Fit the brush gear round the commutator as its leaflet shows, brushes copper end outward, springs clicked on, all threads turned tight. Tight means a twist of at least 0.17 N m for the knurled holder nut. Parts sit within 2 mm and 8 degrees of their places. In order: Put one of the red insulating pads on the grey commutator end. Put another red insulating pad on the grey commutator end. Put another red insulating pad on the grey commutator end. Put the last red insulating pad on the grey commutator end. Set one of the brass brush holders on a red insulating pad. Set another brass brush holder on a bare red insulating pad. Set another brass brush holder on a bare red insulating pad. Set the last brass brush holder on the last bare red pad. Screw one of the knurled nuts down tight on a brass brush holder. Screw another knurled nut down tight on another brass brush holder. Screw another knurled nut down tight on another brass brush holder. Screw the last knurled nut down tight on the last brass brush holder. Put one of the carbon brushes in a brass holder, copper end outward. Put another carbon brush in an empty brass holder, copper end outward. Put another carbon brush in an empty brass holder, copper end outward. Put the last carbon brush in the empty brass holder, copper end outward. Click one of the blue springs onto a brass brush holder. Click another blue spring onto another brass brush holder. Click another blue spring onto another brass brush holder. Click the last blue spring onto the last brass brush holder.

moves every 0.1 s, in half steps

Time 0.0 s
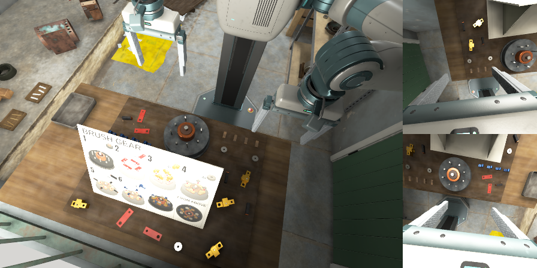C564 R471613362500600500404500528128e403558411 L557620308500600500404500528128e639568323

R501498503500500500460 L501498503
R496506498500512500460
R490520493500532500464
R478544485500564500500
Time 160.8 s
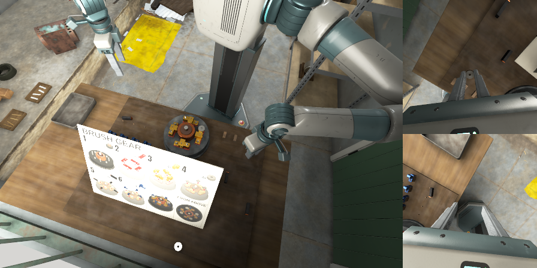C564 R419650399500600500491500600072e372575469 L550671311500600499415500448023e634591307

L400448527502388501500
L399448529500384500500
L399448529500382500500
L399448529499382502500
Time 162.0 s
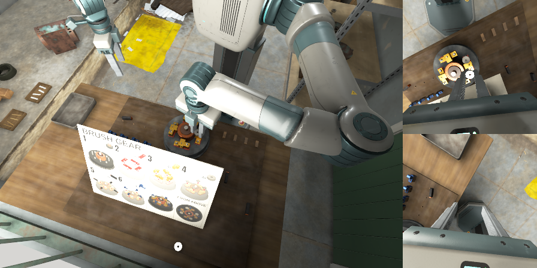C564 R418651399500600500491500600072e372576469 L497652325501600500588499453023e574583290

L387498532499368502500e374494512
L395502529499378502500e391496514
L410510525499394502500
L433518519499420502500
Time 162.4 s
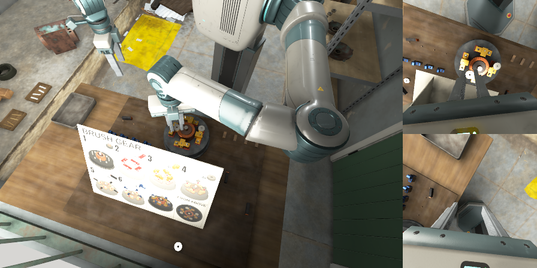C564 R418651399500600500491500600072e372575469 L479653329501600500597499523023e555583292

L462526510499450502500
L484524506
hold
hold
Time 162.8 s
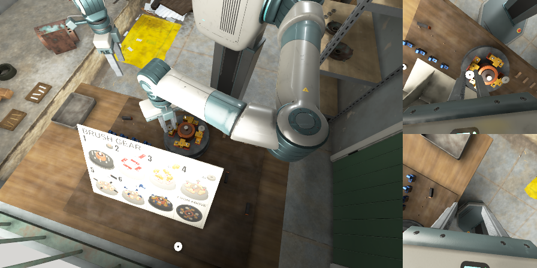C564 R418651399500600500491500600072e372575469 L473657331500600500590500543023e549585293

hold
hold
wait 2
L505498498
hold
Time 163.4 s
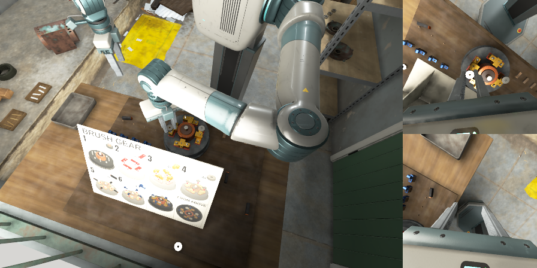C564 R418651399500600500491500600072e372575469 L474657331500600500590500543023e549585293

hold
hold
hold
L502500501500484500500
L503502499500472500500
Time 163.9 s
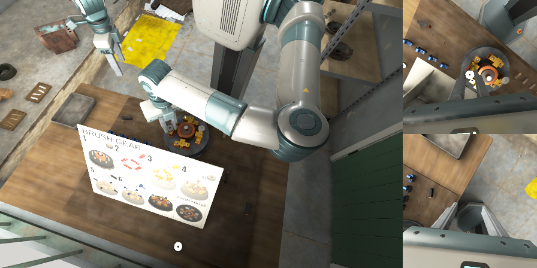C564 R418651399500600500491500600072e372575469 L474657331500600500588500547023e550585293

L503508499500472500500
L504510500
L504512502
L504508502
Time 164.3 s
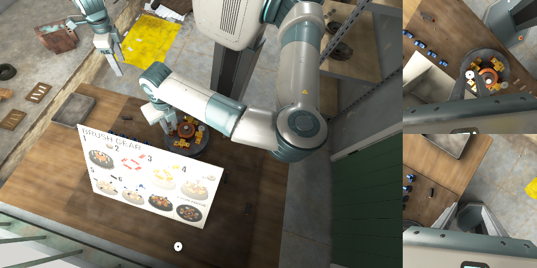C564 R418651399500600500491500600072e372575469 L474659330500600500583500555023e550587293

L502506501
hold
hold
hold
L502502501
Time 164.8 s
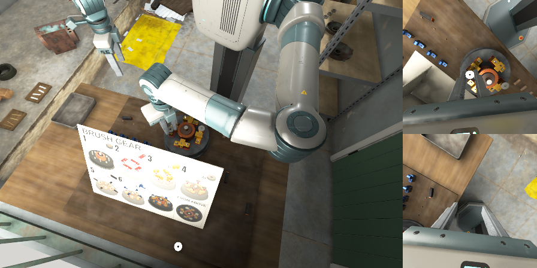C564 R418651399500600500491500600072e372575469 L474660331500600500583500555023e550587293

L504506502499508502500
L504506502500546500500
L502502501500592500500
L502500501500626500500e501492498
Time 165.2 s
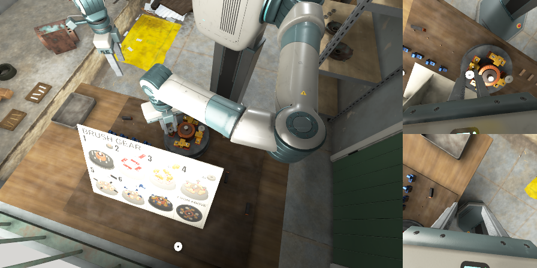C564 R418651399500600500491500600072e372575469 L474661331500600500596500527023e550588293

L502500501500638500500
L503500499500642500500
L503500499500644500500
L503500499500644500500
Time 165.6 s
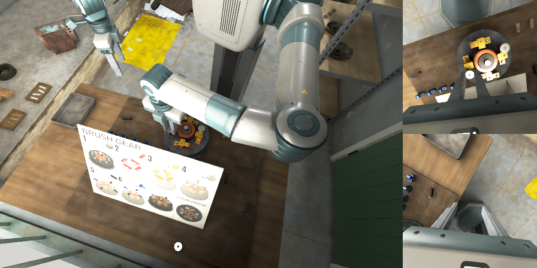C564 R418651399500600500491500600072e372576469 L474661331500600500585500448023e550587293

L502500501500644500500
L502500501500644500500e497496501
L502500501500644500500
L502500501500644500500
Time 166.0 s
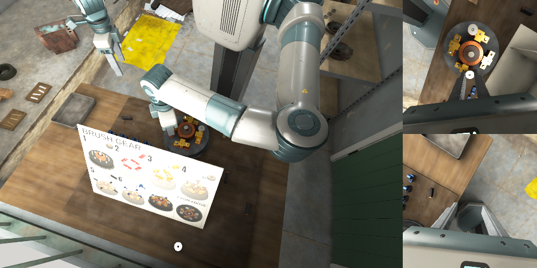C564 R418651399500600500491500600072e372575469 L474661331500600500519500402023e550586293

L502500501500644500500
L502500501500644500500
L502500501500644500500e499496502
L502500501500644500500
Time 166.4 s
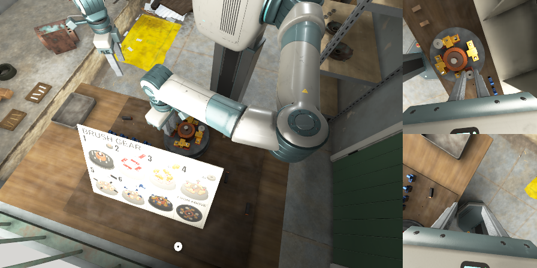C564 R418651399500600500491500600072e372575469 L474661331500600500440500420023e550586293

L502498501500644500500
L502498501498644499500
L502498501498644499500
L502498501498644499500e495496502
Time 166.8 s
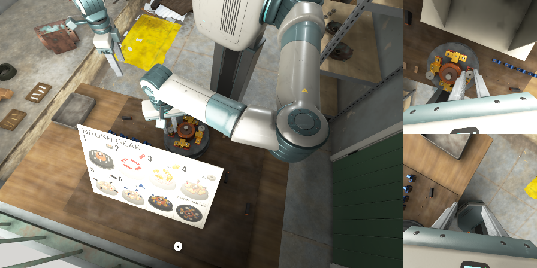C564 R418651399500600500491500600072e372575469 L474661331500600500402500481023e550586293

L502498501500644500500
L502498501500644500500
L502498501500644500500e497494501
L502498501500644500500
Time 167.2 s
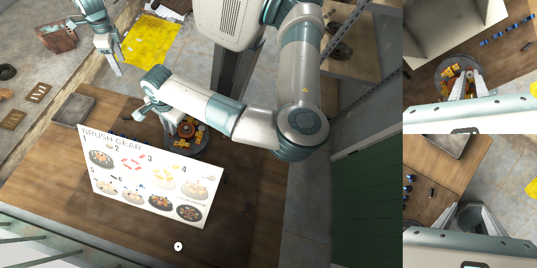C564 R418651399500600500491500600072e372576469 L474661331500600500426500568023e550585293

L502498501500644500500
L502498501500646500500
L502498501500638500500
L502498501500598500500
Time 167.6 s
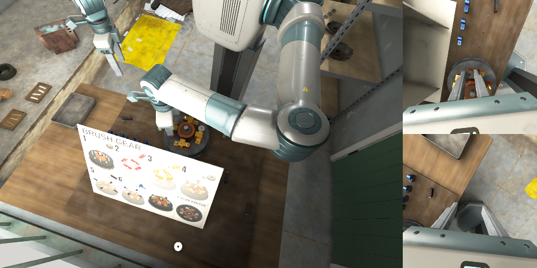C564 R418651399500600500491500600072e372576469 L474661331500600500499500600023e550585293

L502498501500552500500
hold
hold
hold
hold
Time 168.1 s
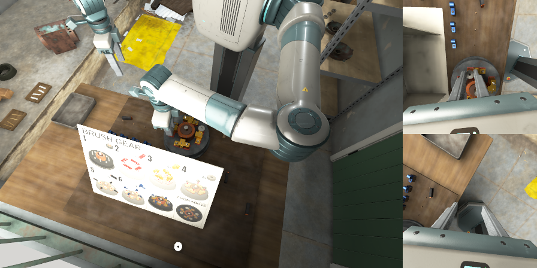C564 R418651399500600500491500600072e372576469 L474661331500600500513500599023e550585293

L502498501500454500510e497496501
L502498501500408500508
L502498501500372500500
L504500500500360500500
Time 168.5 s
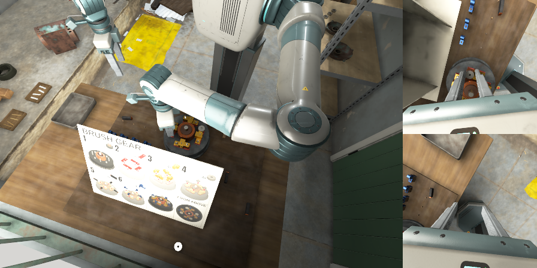C564 R418651399500600500491500600072e372575469 L474661331500600500473500596031e549584293

L504498500500356500500
L504498500500356500500e500500500
L504498502500356500500
L502498501500356500500
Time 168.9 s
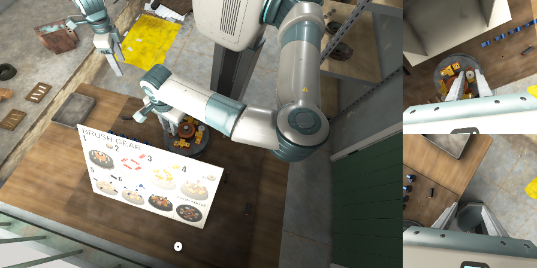C564 R418651399500600500491500600072e372575469 L474661331500600500411500545031e549585293

L502498501499356502500
L502498501499356502500
L504500502499356502500e500502500
L504500502502356501500
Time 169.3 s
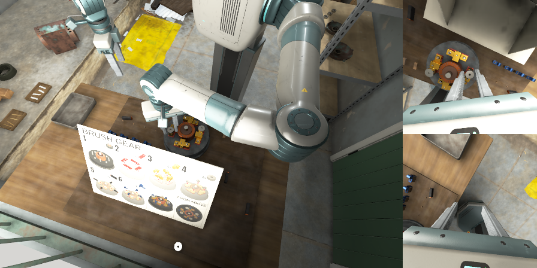C564 R418651399500600500491500600072e372575469 L474661331500600499407500464031e549585293

L502498501502356501500
L502498501500356500500
L503498499500356500500
L502500501500356500500e501504498
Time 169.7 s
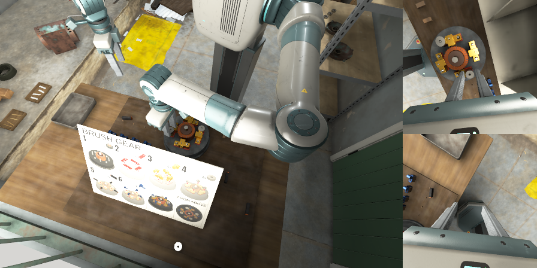C564 R418651399500600500491500600072e372575469 L474661331500600500455500411031e549586293

L504498502499356502500
L504498502499356502500
L504498502499356502500
L502498501500356500500e498500499
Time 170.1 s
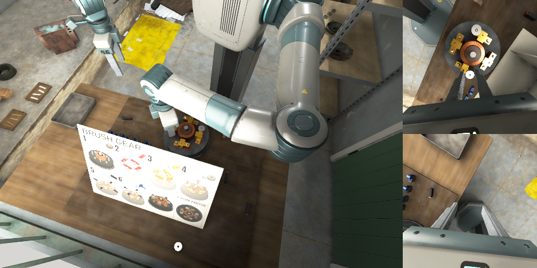C564 R418651399500600500491500600072e372575469 L474661331500600500545500411031e550587293

L503498499500356500500
L503498499500356500500
L502500501500356500500
L502500501500356500500
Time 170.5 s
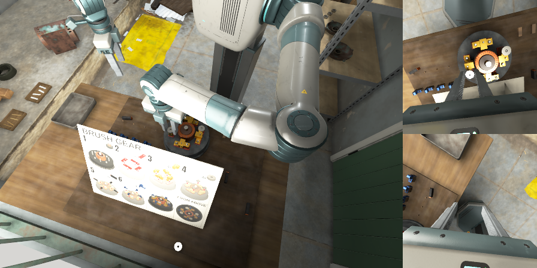C564 R418651399500600500491500600072e372575469 L474661331500600500596500474031e550587293

L502498501500356500500
L504498502500364500500e497502501
L504498502499402502500
hold
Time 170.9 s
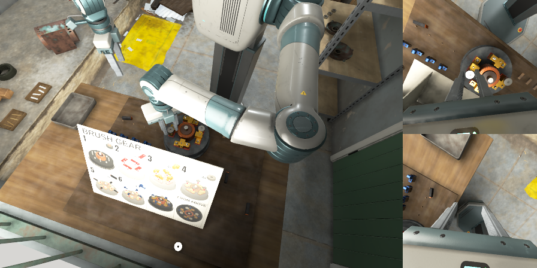C564 R418651399500600500491500600072e372575469 L474661331500600500588500548031e550588293

L503498499
L503498499500496500500
hold
hold
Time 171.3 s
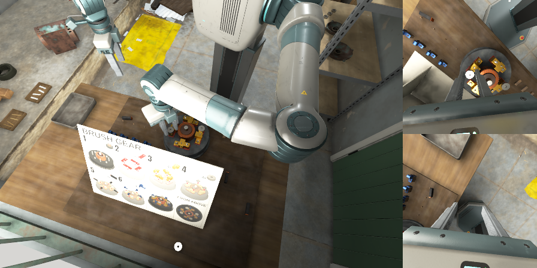C564 R418651399500600500491500600072e372575469 L474661331500600500583500555031e550587293

L502498501500546500469
L502498501500592500500
L502498501500630500500
L502498501500640500500
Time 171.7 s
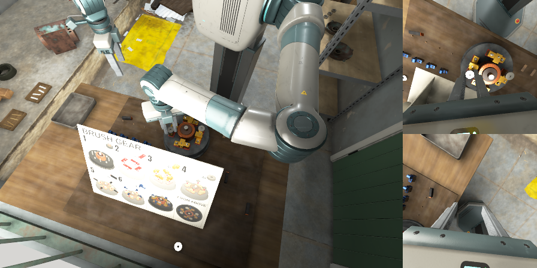C564 R418651399500600500491500600072e372575469 L474661331500600500598500518023e550588293

L502498501500644500500e496492500
L502498501500644500500
L502498501500644500500
L502498501500644500500
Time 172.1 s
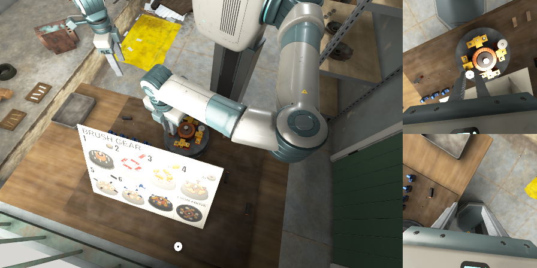C564 R418651399500600500491500600072e372576469 L474661331500600500579500439023e550587293

L502498501500644500500
L502498501500644500500e497496501
L502498501498644499500
L502498501498644499500
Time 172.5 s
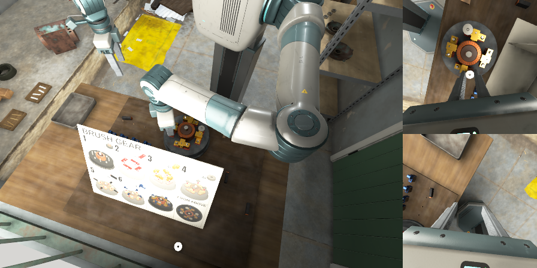C564 R418651399500600500491500600072e372575469 L474661331500600500519500402023e550586293

L502498501500644500500
L503498499500644500500
L503498499500644500500e502498501
L503498499500644500500
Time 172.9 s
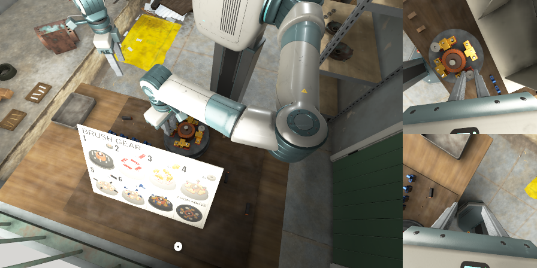C564 R418651399500600500491500600072e372575469 L474661331500600500440500420023e550586293

L503498499500644500500
L503498499500644500500e500494500
L503498499500644500500
L503498499500644500500
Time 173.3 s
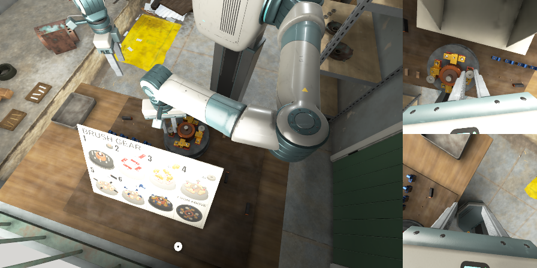C564 R418651399500600500491500600072e372575469 L474661331500600500400500502023e550585293

L503498499500644500500
L503498499500644500500
L503498499500644500500e497494501
L502498501498644499500
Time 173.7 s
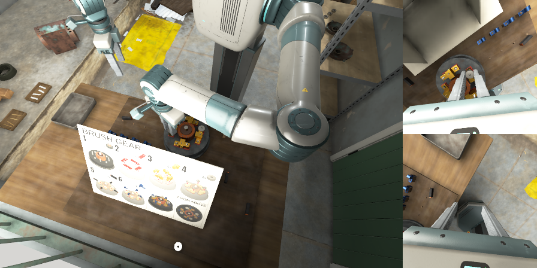C564 R418651399500600500491500600072e372575469 L474661331500600500434500575023e550585293

L502498501497644501500
L502498501499638502500
L502498501500598500500
L502496501500554500500
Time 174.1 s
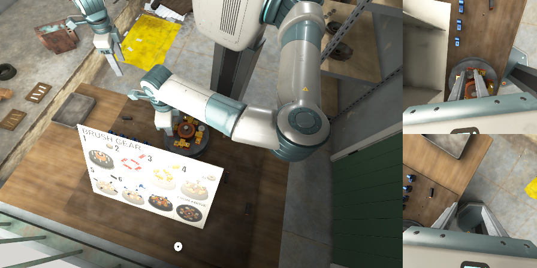C564 R418651399500600500491500600072e372575469 L474661331500600500499500600023e550585293

hold
hold
hold
hold
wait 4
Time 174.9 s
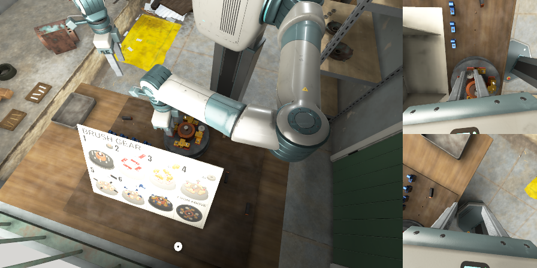C564 R418651399500600500491500600072e372575469 L474661331500600500514500599023e549585293

L502494501499454502510
L502494501499406502508e500496500
L502496501500370500500
L504500502500360500500
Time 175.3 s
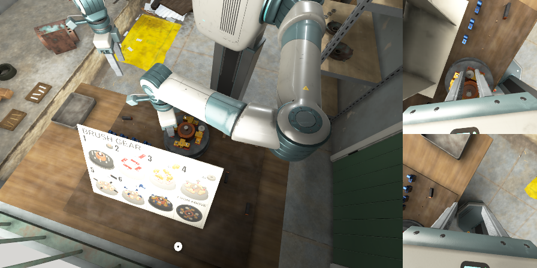C564 R418651399500600500491500600072e372575469 L474660331500600500473500596031e549584293

L504500502500358500500
L504500502500356500500e497504501
L502498501502356501500
L502498501502356501500
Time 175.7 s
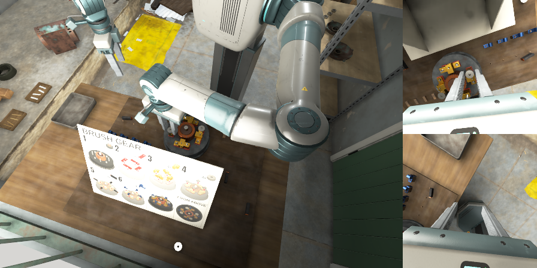C564 R418651399500600500491500600072e372575469 L474661331500600500407500536031e549585293

L502498501499356502500
L504500500500356500500e500504500
L504500502500356500500
L502498501500356500500
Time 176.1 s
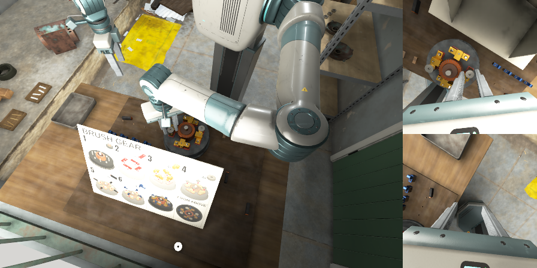C564 R418651399500600500491500600072e372575469 L474661331500600500411500455031e549585293

L502498501499356502500
L502498501499356502500e500504500
L504498502499356502500
L504498502500356500500
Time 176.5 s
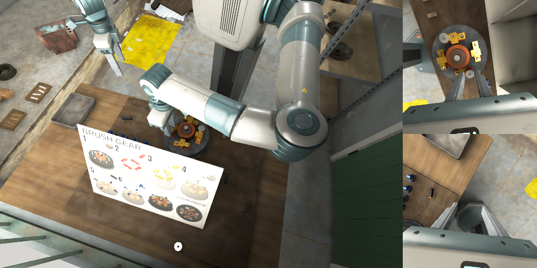C564 R418651399500600500491500600072e372575469 L474661331500600500464500407031e549586293

L504498502500356500500e501504498
L503498499500356500500
L503498499499356502500
L503498499499356502500e501502498
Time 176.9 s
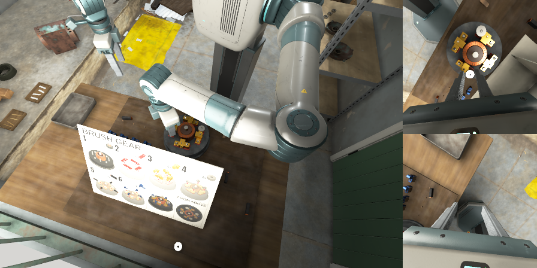C564 R418651399500600500491500600072e372575469 L474661331500600500554500416031e549586293

L502500501499356502500
L502498501500356500500
L502498501500356500500e498500499
L502498501500356500500
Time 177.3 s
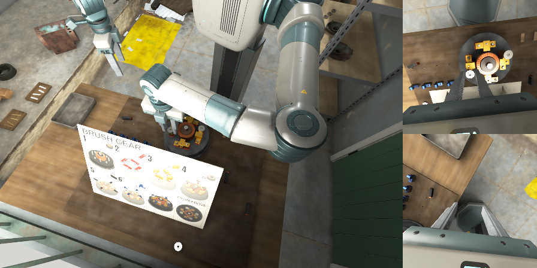C564 R418651399500600500491500600072e372575469 L474661331500600500599500484031e549587293

L504498502500356500500
L504498502500364500500
L504498502500402500500
hold
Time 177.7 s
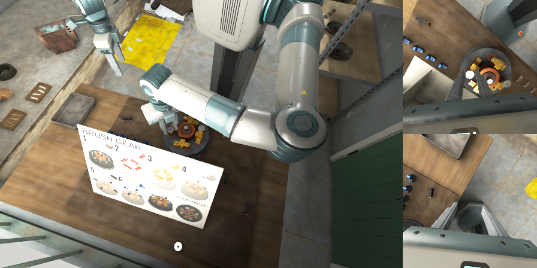C564 R418651399500600500491500600072e372575469 L474661331500600500588500548031e549587293

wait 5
L503500499
hold
hold
L504500500
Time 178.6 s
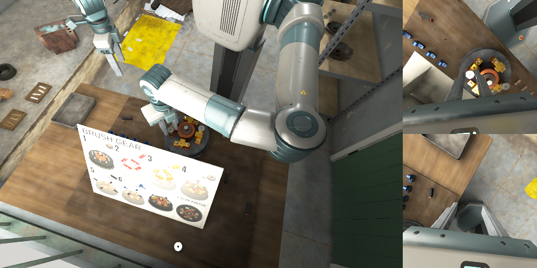C564 R418651399500600500491500600072e372575469 L474661331500600500584500555031e549587293

hold
hold
L502498501499498502500
hold
L502498501500524500469
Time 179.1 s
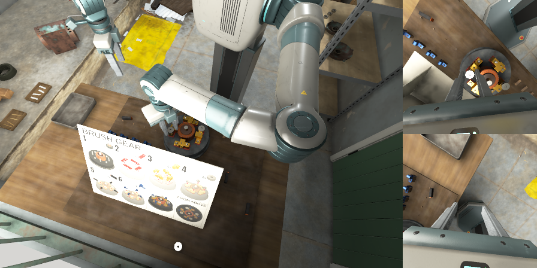C564 R418651399500600500491500600072e372575469 L474661331500600500584500555031e550587293

L502498501500570500500
L504498502500612500500e495494502
L504498502500634500500
L504498502500642500500
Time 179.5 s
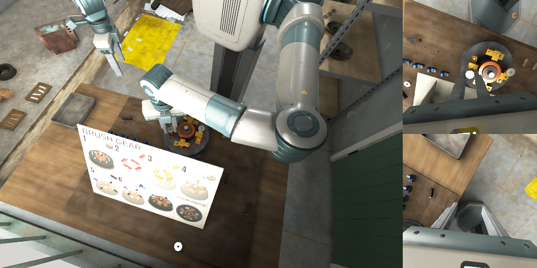C564 R418651399500600500491500600072e372575469 L474661331500600500598500517024e550587293

L502498501500644500500
L502498501500644500500
L502498501500644500500e498496499
L502498501500644500500
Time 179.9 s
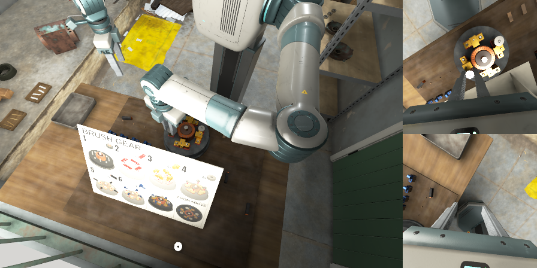C564 R418651399500600500491500600072e372575469 L474661331500600500572500431024e550587293

L502498501498644499500
L502498501498644499500
L502498501498644499500
L502498501500644500500e500494500
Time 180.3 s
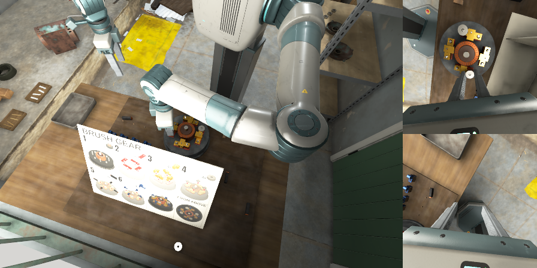C564 R418651399500600500491500600072e372575469 L474661331500600500498500400024e550586293

L502498501500644500500
L502498501500644500500
L502498501500644500500
L502498501500644500500
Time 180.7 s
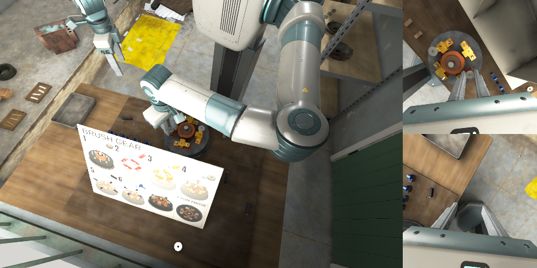C564 R418651399500600500491500600072e372575469 L474661331500600500432500427024e550585293

L504498502500644500500e500496500
L504498502500644500500
L504498502500644500500
L504498502500644500500
